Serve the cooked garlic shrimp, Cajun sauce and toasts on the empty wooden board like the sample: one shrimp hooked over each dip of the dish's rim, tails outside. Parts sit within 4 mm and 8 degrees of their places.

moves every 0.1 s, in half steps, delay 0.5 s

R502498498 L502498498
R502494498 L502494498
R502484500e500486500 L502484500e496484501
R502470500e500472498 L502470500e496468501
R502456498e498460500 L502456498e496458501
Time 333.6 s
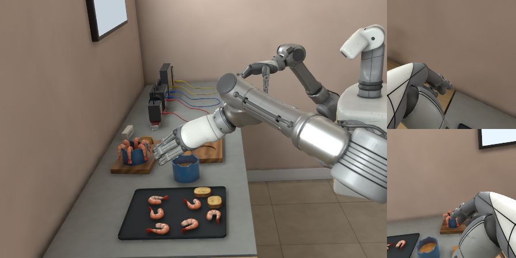C520 R549613650458567439410477537104t509490633i525612635m507613635r489613631e642654692 L484606504460565565584498554103t509510633i525388635m506387635r489387631e570582411

R504448499e495450503 L502446498e496458501
R502452498e497454504 L502450498e496460501
R502458500e498460500 L502458500e496462501
R502460500e498462500 L502460500e496460501
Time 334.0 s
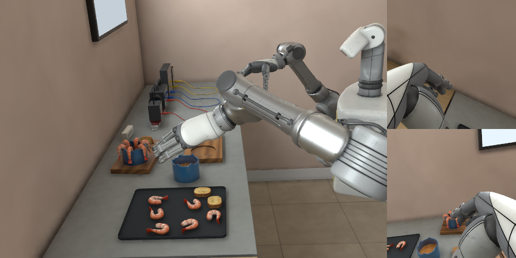C520 R549610650458567439410477537104t509490633i525612635m507613635r489613631e641652692 L484604504460565565584497554103t509510633i525388635m506387635r489387631e570580411

R502460500e498462500 L502460500e498460500
R502460498e498464500 L504462499e498462500
R502460498e500462500 L504460499e496462499
R502462498e500462498 L502460498e496460501
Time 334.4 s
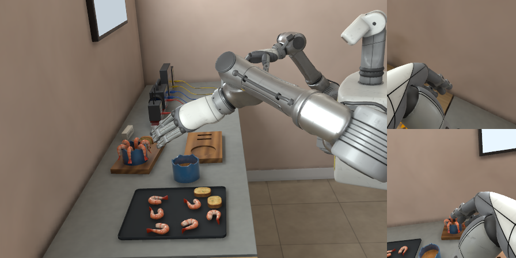C520 R549601650458567439410477537104t509490633i525612635m507613635r489613631e641642693 L484594503460565565584497554103t509510633i525388635m506387635r489387631e570572411

R502460500e500462498 L502460500e496458501
R502464500e500466498 L502464500e498458502
R502474500e503476494 L502474500e498462500
hold
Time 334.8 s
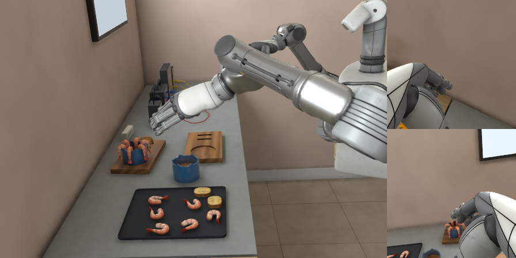C520 R549591650458567439410477537104t509490633i525612635m507613635r489613631e641634693 L484585504460565565584497554103t509510633i525388635m506387635r489387631e570563411

hold
hold
R502496498
hold
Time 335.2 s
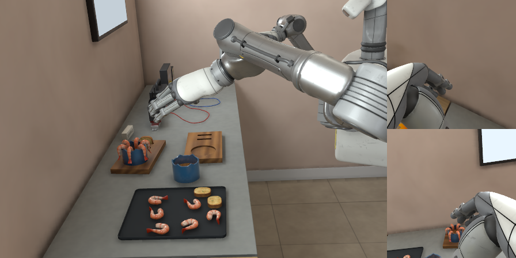C520 R549583650458567439410477537104t509490633i525612635m507613635r489613631e641625693 L484577504460565565584497554103t509510633i525388635m506387635r489387631e570554411

B500500501
B500499508
B501498520
B502498533
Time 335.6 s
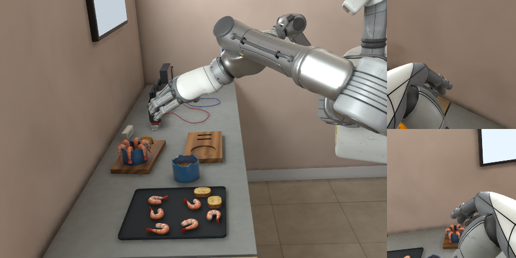C520 R549583650458567439410477537104t509490633i525612635m507613635r489613631e642624692 L484576504460565565584497554103t509510633i525388635m506387635r489387631e570552411

B502497545
B503496555
B503495563
B504495570
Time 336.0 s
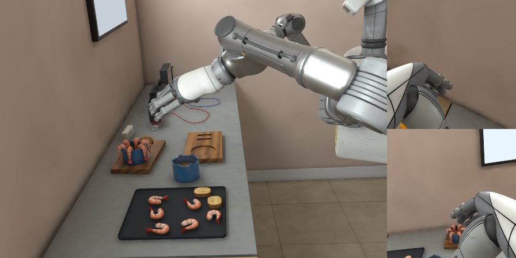C520 R548583650458567439410477537104t509490633i525612635m507613635r489613631e640624692 L484576503460565564583497555103t509510633i525388635m506387635r489387631e571552411

B504494574
B504494575
B503495573
R504498501 B503495569
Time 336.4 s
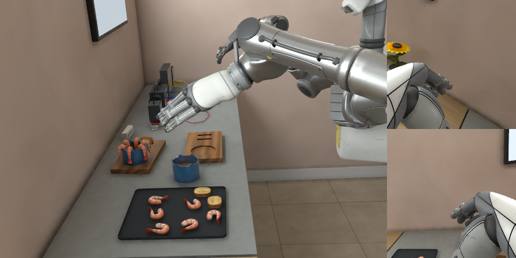C520 R532583637468567433405477522104t509490633i525612635m507613635r489613631e620624694 L491576482450565557574497567103t509510633i525388635m506387635r489387631e588552405

L504498499 B503495563
B503496555
B503497545
B502497533
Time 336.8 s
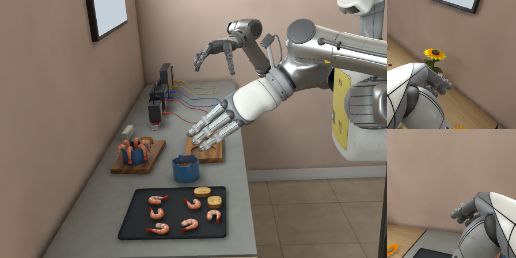C520 R515583618482567428403477503104t509490633i525612635m507613635r489613631e587624690 L505576458440565546559497580103t509510633i525388635m506387635r489387631e619552402

B501498519
hold
hold
hold
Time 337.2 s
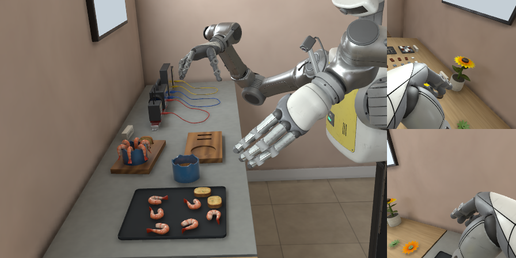C520 R501583594497567426404477483104t509490633i525612635m507613635r489613631e559624680 L526576435432565533541497591103t509510633i525388635m506387635r489387631e646552404

hold
hold
Ri499500500m500497500
Ri497500500m499479497r499486501
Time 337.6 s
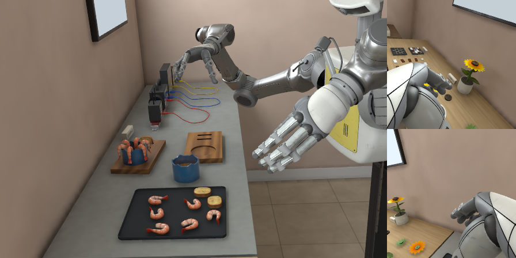C520 R498583588501567426405477478104t509490633i525612635m507613635r489613631e550624676 L531576431430565530537497593103t509510633i525388635m506387635r489387631e655552406

Ri494500500m499449481r499458493
Ri493500499m500440454r500435465
Rm501458451r501446446
Rm501484465r502473452
hold
Rm500500495r501499491
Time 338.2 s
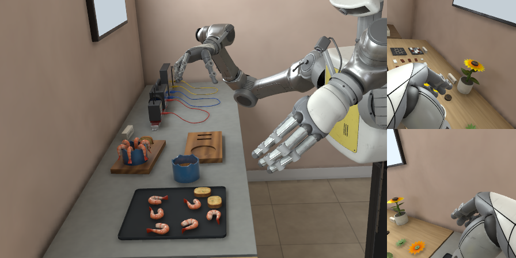C520 R498583588501567426405477478103t509490633i524612635m506607635r488611632e550624676 L531576431430565530537497593103t509510633i525388635m506387635r489387631e655552406

Rm500500498r500500495
R502500500502500500500
R502506498508502501500
R503516496516506502500
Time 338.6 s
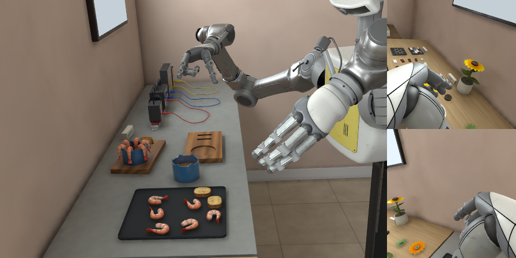C520 R498583588501567426405477478074t509490633i517612634m506547583r489543579e550624676 L531576431430565530537497593103t509510633i525388635m506387635r489387631e655552406

R503530492525510506500
R503546490535514507500
R502562486544516506500
R500570484548518505500t500504501i499493502e472442498
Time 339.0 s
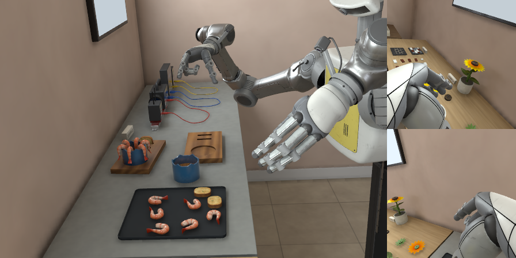C520 R498583588500568427405477478074t509490633i517612634m506547580r489543572e550624676 L531576431430565530537497593103t509510633i525388635m506387635r489387631e655552406

R500576484550518503500t501507501i499489502e456450482
R500580484552518503500t502510500i500487501e444458468
R500582482552518501500t502510500i500489500e432464452
R500580482550518501500t501509500i500497500e429454446
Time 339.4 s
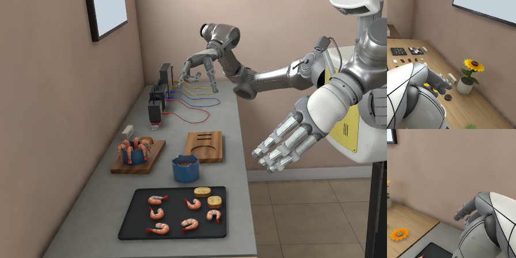C520 R498592587492583444404479481074t509490633i517612634m506547580r489543572e550617679 L531576431430565529537498593103t509510633i525388635m506387635r489387631e655552406

R500576484546518500500t501504500i500498500e430448438
R500570486543516498500t500501500i500499500e434456436
R501558490535512497500t500506500i501491500m500500499r500500498e448468440
R501548492529510498500t500501500i500500499m501500500r500500499e457478446
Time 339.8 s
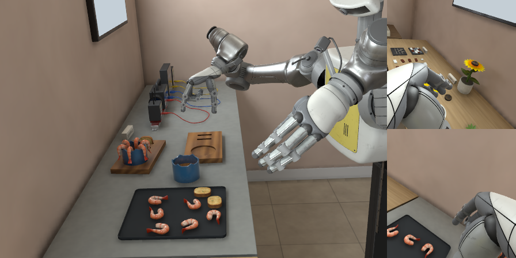C520 R497611585485597480402483487059t510499634i516600636m506547580r489543572e541606677 L531576431430565529537498593103t509510633i525388635m506387635r489387631e654552406

R501548492527508498500t500506500i500495500e461486444
R499550490527508496500t500499500i500504500m500500501r500500501e460466438
R499556490529510494500i500502500e456442427
R499560490531512494500e453438413
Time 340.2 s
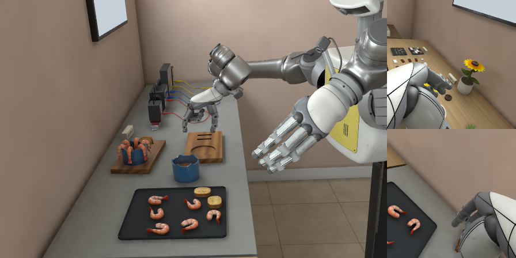C520 R497627582486598515401486495051t511504634i516596636m506547580r489543572e527597664 L531576431430565529537497593103t509510633i525388635m506387635r489387631e654552406

R499562490533512494500e459450401
R497566492533512494500t500499500e464466394
R497584492537514493500e468496381
R497600490542516490500e474524367
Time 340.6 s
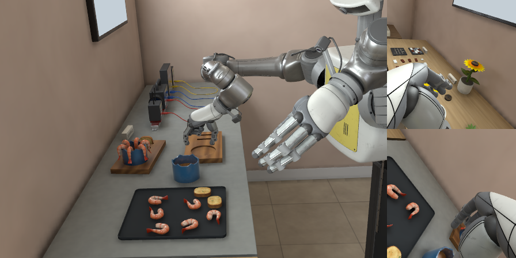C520 R496637581489594533401489499045t512508634i516592635m507547580r489543571e517591651 L531576431430565529537498593103t509510633i525388635m506387635r489387631e655551406

R497598492534512491500e486530381
R499586494523508495500e494530408
R502562498510504497500e499516437
R504542503e502504460 Le496496499
